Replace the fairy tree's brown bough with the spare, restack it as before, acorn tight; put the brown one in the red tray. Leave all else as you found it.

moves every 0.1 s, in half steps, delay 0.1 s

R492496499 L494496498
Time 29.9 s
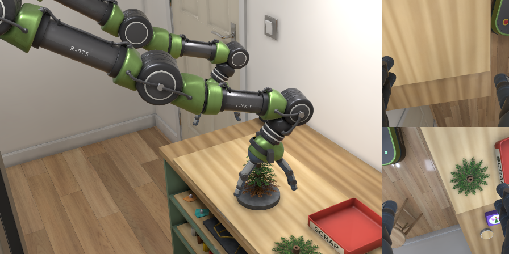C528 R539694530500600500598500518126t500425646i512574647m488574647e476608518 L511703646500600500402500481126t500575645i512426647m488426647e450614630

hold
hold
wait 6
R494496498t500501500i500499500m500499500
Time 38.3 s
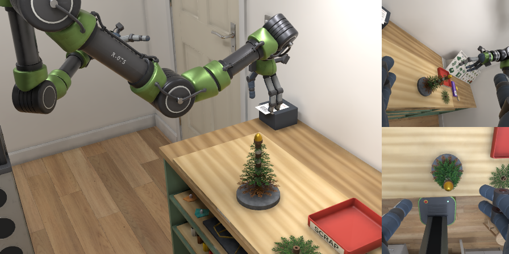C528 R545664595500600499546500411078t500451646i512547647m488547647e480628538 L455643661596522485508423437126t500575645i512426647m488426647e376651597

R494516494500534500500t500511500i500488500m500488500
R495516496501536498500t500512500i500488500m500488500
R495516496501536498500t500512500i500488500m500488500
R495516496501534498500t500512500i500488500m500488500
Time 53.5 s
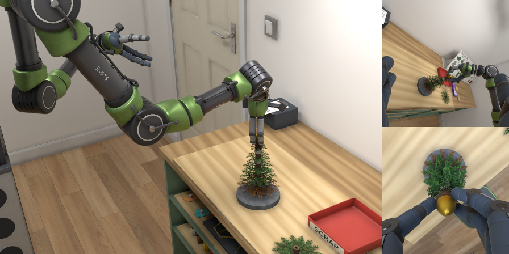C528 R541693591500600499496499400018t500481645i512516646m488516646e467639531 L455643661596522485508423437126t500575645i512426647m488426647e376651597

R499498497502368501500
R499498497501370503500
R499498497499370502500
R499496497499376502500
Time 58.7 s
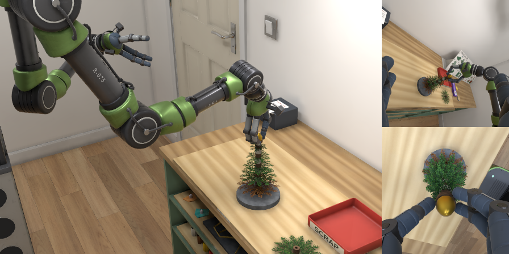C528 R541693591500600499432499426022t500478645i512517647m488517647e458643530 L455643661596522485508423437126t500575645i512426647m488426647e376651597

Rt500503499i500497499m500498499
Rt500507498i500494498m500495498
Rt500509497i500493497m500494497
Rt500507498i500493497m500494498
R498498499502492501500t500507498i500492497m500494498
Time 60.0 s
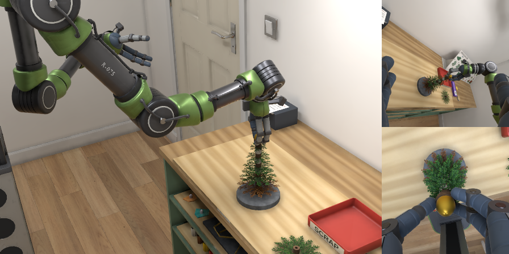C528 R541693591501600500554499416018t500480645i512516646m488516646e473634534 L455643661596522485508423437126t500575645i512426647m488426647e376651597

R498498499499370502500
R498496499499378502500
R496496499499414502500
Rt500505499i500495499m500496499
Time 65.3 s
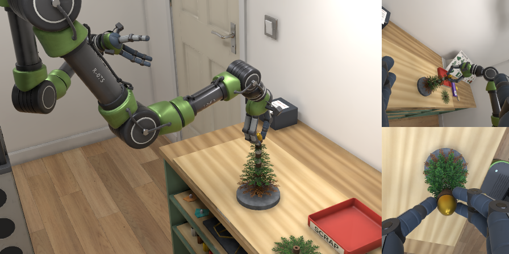C528 R541692591500600500431500428021t500480646i512517648m488518647e458643530 L455643661596522485508423437126t500575645i512426647m488426647e376651597

R498500499500412500500t500509497i500494497m500495498
R498498499500382500500t500511496m500495498
R498498499500370500500t500510497i500494498
R499498497502370501500
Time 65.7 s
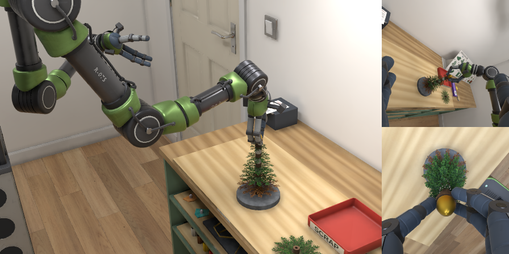C528 R541693591500600499476499403018t500481645i512517647m488516646e464640530 L455643661596522485508423437126t500575645i512426647m488426647e376651598

R499496497502368501500i500493498
R499496497502368501500
R499498497502368501500
R499498497501370503500
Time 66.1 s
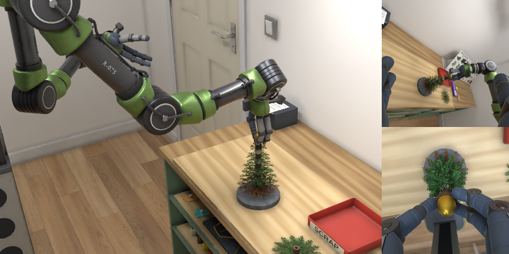C528 R541693591501600499554499416018t500481645i512517647m488516646e476632535 L455643661596522485508423437126t500575645i512426647m488426647e376651597

R499496497499378502500
R499496497499414502500
R499496497499456502500t500507498i500495498m500497499
Rt500502500i500498500m500499500
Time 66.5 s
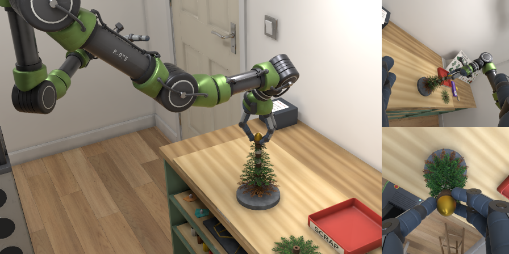C528 R541692591500600501594500466018t500481645i512517647m488516646e484623541 L455643661596522485508423437126t500575645i512426647m488426647e376651597

R499496497498504499500t500499500i500501500m500501500
R499498497499544497500t500498500i500502500m500502500
R499500497499588497500t500498500i500503500m500503500
R499500497500618500500
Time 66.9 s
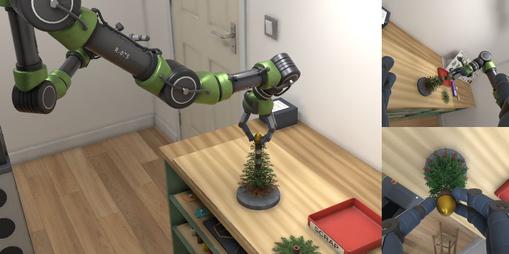C528 R541692591501600500590499456022t500479646i512518647m488518646e481627539 L455643661596522485508423437126t500575645i512426647m488426647e376651597

R497498497502628501500
R496498499502630501500i500502500m500501500
R496498499502632501500m500501500
R498498499500632500500m500501500
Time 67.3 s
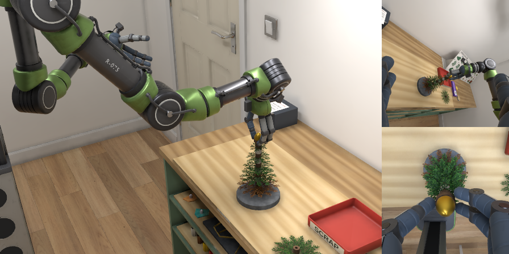C528 R541692591500600499532499405025t500478646i512520647m488520646e469637532 L455643661596522485508423437126t500575645i512426647m488426647e376651597

R498498499501632498500m500501500
R498498499501630498500m500501500
R498498499501622498500t500504500i500495500m500496500
R500498500503584499500t500501500i500494500m500495500
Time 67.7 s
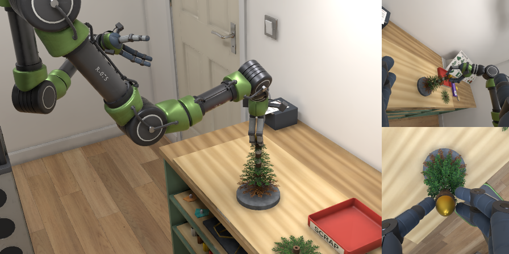C528 R541692591499600499453498412026t500478646i512521647m488521646e460642530 L455643661596522485508423437126t500575645i512426647m488426647e376651597

R500498500503542499500
R498500499i500494500m500498500
Rt500502499i500498499
Rt500506498i500496498m500496498
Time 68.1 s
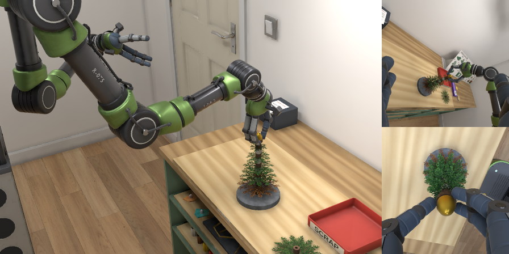C528 R541692591500600500431500428020t500479646i512516647m488518647e458643530 L455643661596522485508423437126t500575645i512426647m488426647e376651598

Rt500509497i500494497m500494498
Rt500509497i500493497
R498498499501494498500t500505499i500496499m500496499
R498498499500456500500
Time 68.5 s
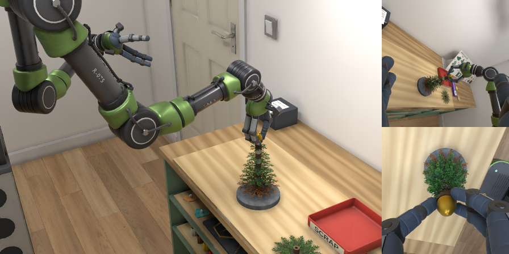C528 R541692591500600500432500427017t500482645i512516646m488517646e458643530 L455643661596522485508423437126t500575645i512426647m488426647e376651597

R496498499500412500500
R497498497500382500500i500495498
R498498499500372500500
R498498499502370501500t500506498i500495498
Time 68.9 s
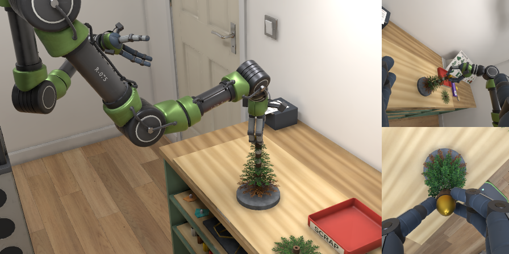C528 R541692591500600499496499400017t500481645i512515646m488516646e464640530 L455643661596522485508423437126t500575645i512426647m488426647e376651597

R498498499502368501500t500507497m500496498
R498498499502368501500t500508497i500494498m500495498
R499498497502368501500
R499498497502370501500
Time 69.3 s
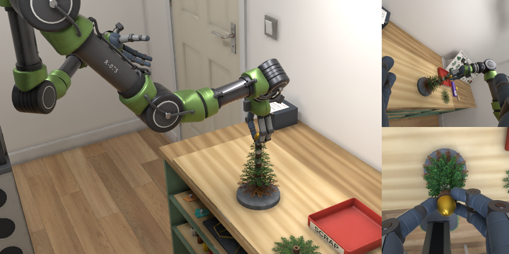C528 R541693591501600500563499422017t500482645i512515646m488516646e476632535 L455643661596522485508423437126t500575645i512426647m488426647e376651597

R499496497500378500500
R499496497499414502500
Rt500505498i500495498m500496499
R499498497500486500500t500502500i500498500m500499500
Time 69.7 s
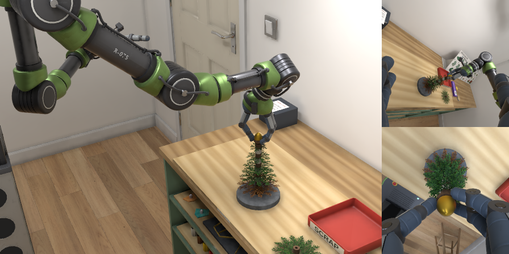C528 R541692591500600500595500468017t500482645i512515646m488516646e484623542 L455643661596522485508423437126t500575645i512426647m488426647e376651597

R499498497501504498500t500499500i500501500m500501500
R499498497501544498500t500498500i500502500m500502500
R499498497498588499500t500498500i500503500m500503500
R499500497500618500500
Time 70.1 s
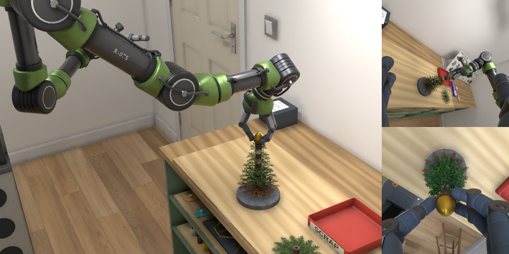C528 R541692591501600500585499448021t500479645i512517646m488518646e481626539 L455643661596522485508423437126t500575645i512426647m488426647e376651597

R498498499500628500500
R498498499502632501500
R496498499502632501500
R496498499503632499500i500503500m500501500
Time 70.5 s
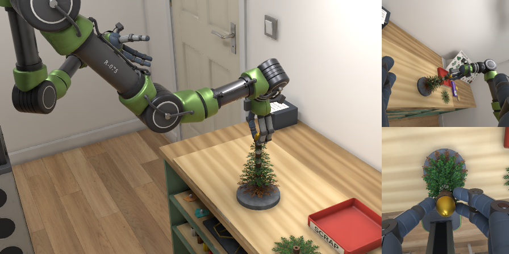C528 R541692591500600499512499401024t500478645i512519647m488520646e470637532 L455643661596522485508423437126t500575645i512426647m488426647e376651597

R498498499501630498500
R498498499501630498500
R498498499501624498500t500503500i500495500m500497500
R497498501503586499500t500504500i500495500m500496500
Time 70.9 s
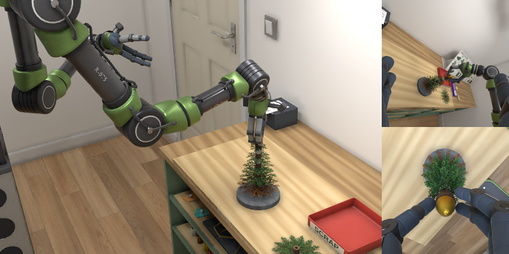C528 R541692591500600499439499421023t500479645i512519647m488519646e459642529 L455643661596522485508423437126t500575645i512426647m488426647e376651597

R500498500t500499500i500495500
Ri500498500m500496500
R499500497500494500500t500502500m500499500
R498500499500456500500t500506499i500496499m500497499
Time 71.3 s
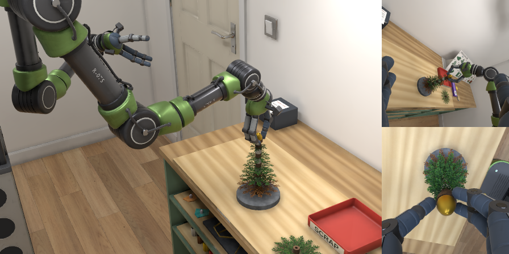C528 R541692591500600500432500427021t500479645i512517647m488517647e458643530 L455643661596522485508423437126t500575645i512426647m488426647e376651597

R498500499500412500500t500510497i500494497m500495498
R498498499500382500500t500509497i500492497m500494498
R499498497500372500500t500509497
R499498497502370501500
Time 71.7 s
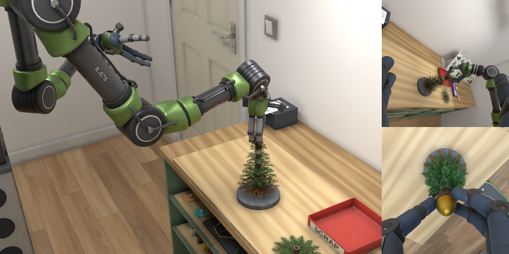C528 R541692591500600499486499401018t500481645i512517646m488516646e464640530 L455643661596522485508423437126t500575645i512426647m488426647e376651598

R499498497502368501500
R499498497502368501500
R499498497502368501500
R499498497499368502500
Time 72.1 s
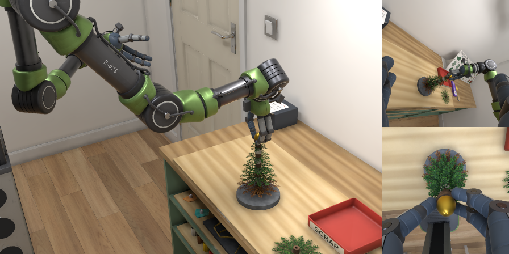C528 R541692591501600500570499428018t500481645i512516646m488516646e476632535 L455643661596522486508423437126t500575645i512426647m488426647e376651597

R499496497499376502500
R497496497499414502500
R497496497499456502500
hold
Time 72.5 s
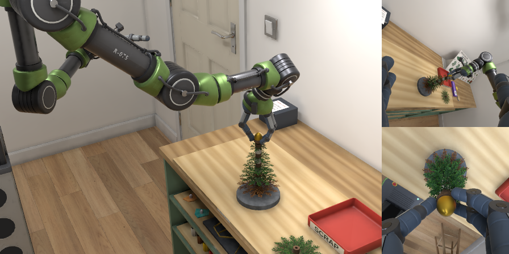C528 R541692591500600501595500468018t500481645i512516646m488516646e483623541 L455643661596522485508423437126t500575645i512426647m488426647e376651597

hold
hold
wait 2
R499498497t500504499i500496499m500498499
R499498497500508500500t500499500i500499500m500499500
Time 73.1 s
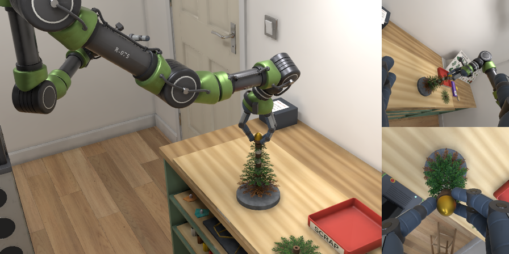C528 R541692591500600500595500469018t500481645i512516646m488516646e484623542 L455643661596522485508423437126t500575645i512426647m488426647e376651597

R499498497500544500500t500498500i500502500m500502500
R499498497500588500500t500497500i500503500m500503500
R499500497500618500500
R498498499500628500500
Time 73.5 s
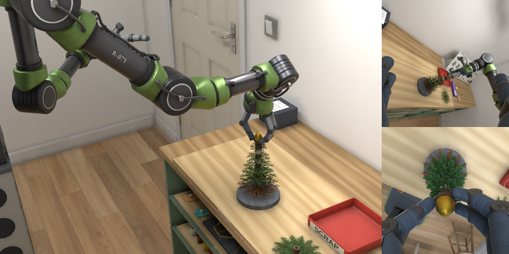C528 R541692591500600499567499425024t500478645i512519647m488519646e478629537 L455643661596522485508423437126t500575645i512426647m488426647e376651597

R496498499502630501500t500501500i500502500m500502500
R496498499503632499500t500501500i500502500
R496500499501632498500t500501500m500502500
R498498499501630498500t500499500
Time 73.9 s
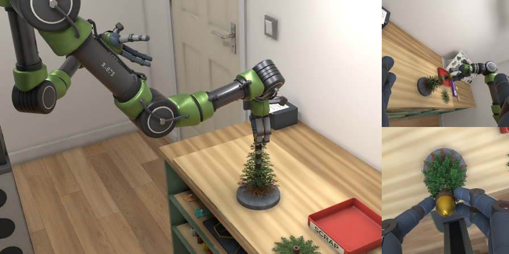C528 R541692591500600499502499400025t500478645i512521647m488520646e466639531 L455643661596522485508423437126t500575645i512426647m488426647e376651597

R498498499501630498500t500499500
R498498499503624499500t500504500i500496500m500497500
R499498502503586499500i500495500m500496500
R499498502t500505500i500495500
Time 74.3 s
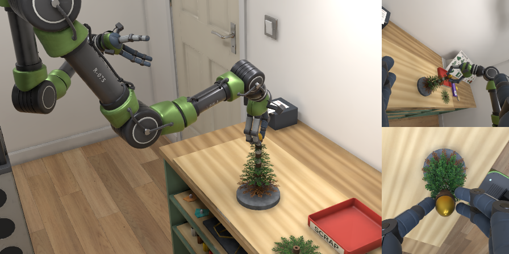C528 R541692591500600500435499424022t500480646i512519647m488519646e458643530 L455643661596522485508423437126t500575645i512426647m488426647e376651597

Rt500499500i500495500m500496500
R499500497500494500500t500501500i500499500m500499500
R497500497500456500500t500505498i500497498m500498499
R497500497500412500500t500509497i500495497m500495498
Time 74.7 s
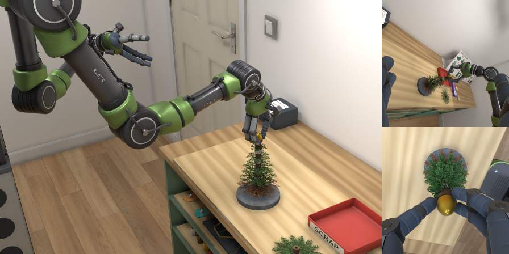C528 R541692591500600500437500423019t500481646i512517647m488518646e459643529 L455643661596522485508423437126t500575645i512426647m488426647e376651597

R498498499500382500500t500509497i500494498m500494498
R498498499500370500500
R498498499502368501500
R499498497502368501500
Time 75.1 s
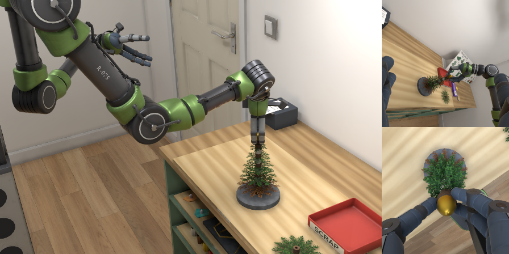C528 R541692591501600499506498400017t500482645i512516646m488517646e467639531 L455643661596522485508423437126t500575645i512426647m488426647e376651597

R499498497502368501500
R499498497501368503500
R499498497501368503500
R499496497501376503500
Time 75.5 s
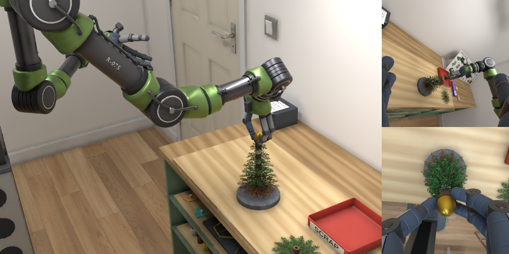C528 R541692591501600500576499435017t500482645i512515646m488517646e479629537 L455643661596522486508423437126t500575645i512426647m488426647e376651597

R497496497499412502500
Rt500506498i500496499m500497499
Rt500502500i500499500m500499500
R499498497500504500500t500499500i500501500m500501500
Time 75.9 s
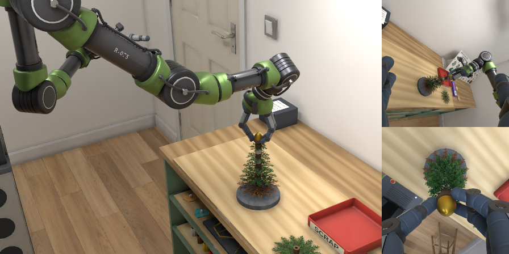C528 R541692591501600500595499469018t500482645i512516646m488517646e483623542 L455643661596522485508423437126t500575645i512426647m488426647e376651597

R501498498500544500500t500498500i500502500m500502500
R501498498500586500500t500497500i500503500m500503500
R499498497500618500500
R496498499502628501500m500501500
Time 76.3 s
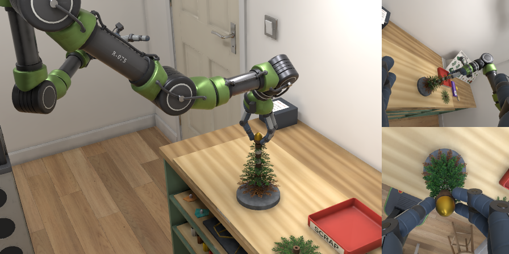C528 R541692591501600499574499433024t500478646i512518647m488520646e478629537 L455643661596522485508423437126t500575645i512426647m488426647e376651597

R496498499502630501500
R496498499502630501500i500502500
R498498499500632500500m500501500
R498500499501632498500i500502500
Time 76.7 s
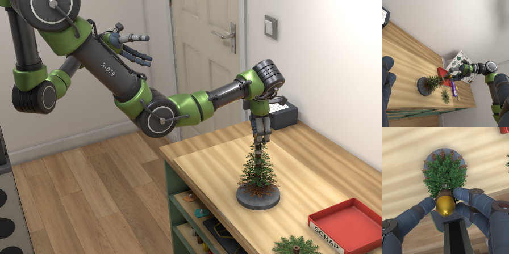C528 R541692591500600499502499400025t500478646i512520647m488520646e467639531 L455643661596522485508423437126t500575645i512426647m488426647e376651597

R498500499501632498500
R498498499501622498500t500504500i500496500m500497500
R497496501503584497500t500505500i500495500m500496500
R500498500501542498500t500505500i500495500
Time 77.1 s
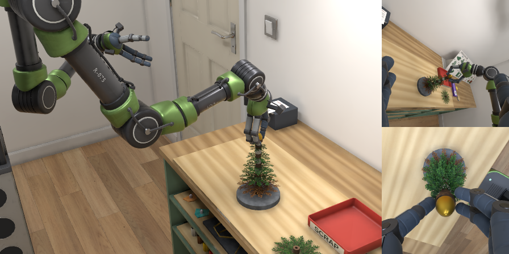C528 R541692591500600499435499424022t500480646i512518647m488519646e459643530 L455643661596522485508423437126t500575645i512426647m488426647e376651597

Rt500499500i500498500m500496500
R499500497500502500500t500502499m500501500
Rt500505498i500496498m500498499
Rt500509497i500494498m500496499
